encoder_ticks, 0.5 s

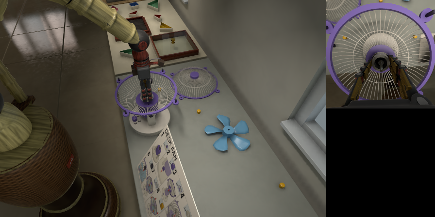R joints -32 19 29 91 0 41 -164, 516 304 961, 0 0 -100, 28 -96 0, 55. Torso joints 266. Base. Camera 695 -426 1684, -9 66 -75, 99 9 -5
1682,2264,2378,3086,2045,2511,181,55,266,0,0,2048

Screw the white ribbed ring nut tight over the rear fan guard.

1683,2271,2382,3083,2050,2504,459,43,266,0,0,2048
